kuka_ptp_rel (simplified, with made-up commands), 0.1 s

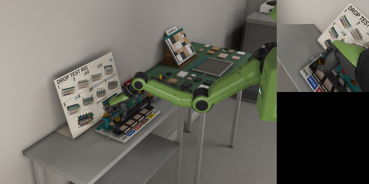R joints 45 2 66 -74 3, 710 -179 97, 0 0 -100, 100 -6 0, 18, tips 15 24 124, 15 70 125, 7 45 70, -10 41 62. Torso joints 767. Base. Camera 426 1174 972, 12 -87 -47, -99 -13 0

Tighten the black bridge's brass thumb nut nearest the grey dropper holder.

GRIP(18.4)
SET_thumb({thumb_x -0.2, thumb_y -1.3, thumb_z 0.5})
SET_index({index_x 0.0, index_y 1.2, index_z -0.3})
SET_middle({middle_x 0.0, middle_y -0.2, middle_z 0.9})
SET_ring({ring_x 0.0, ring_y 0.0, ring_z 1.0})
